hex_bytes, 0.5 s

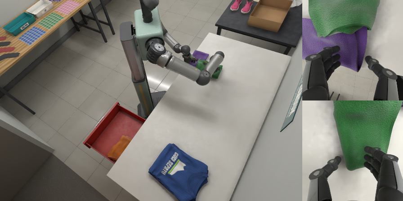R 350 1417 1129, 7 97 22, 49 -23 84, 59, tips 0 -39 145, 23 37 147, 0 37 147, -23 37 146. L 167 1421 1257, 19 97 15, -54 23 -81, 64, tips 0 42 145, 23 -40 146, 0 -40 147, -23 -39 147. Base. Camera 2266, -12 84 53, 99 14 0

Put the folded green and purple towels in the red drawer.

80F7F489580B8057C48818008008008008008008008008008008008007FC81F8908037C780B7D9800800800800800800800800800800800800800800800
